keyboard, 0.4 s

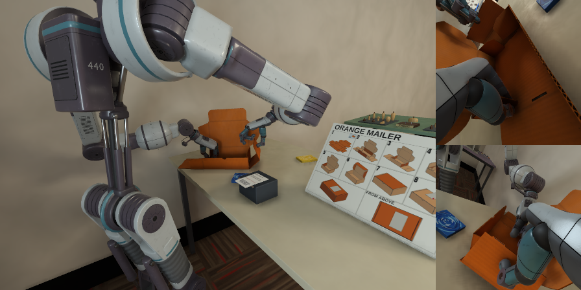R 148 367 1150, -27 96 1, -96 -27 3, 35, tips 24 20 139, 23 96 140, 8 55 93. L -81 458 1235, 2 93 37, -100 0 4, 0, tips 20 -46 152, 26 -63 152, 6 -63 154. Base. Camera 481, -3 29 96, 100 9 0

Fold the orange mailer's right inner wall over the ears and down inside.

R> a48 w13 e6 x2
